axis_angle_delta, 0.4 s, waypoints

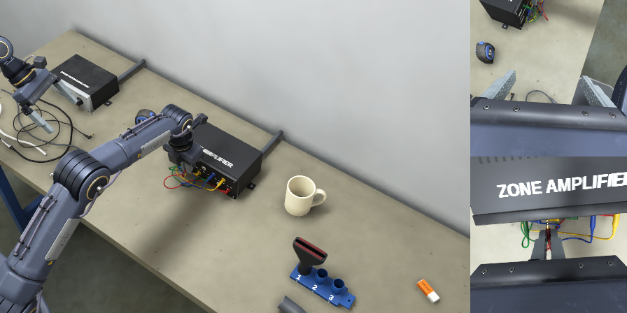R 663 -224 73, 15 0 -99, 0 -100 0, 6. L 503 78 236, 17 -59 -79, -96 -28 0, 110. Camera -52 -854 1233, 55 36 -76, 58 -81 3

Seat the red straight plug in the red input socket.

right position: 0.8 -0.1 0.0; gripper: 0.0
left position: 0.0 0.0 0.0
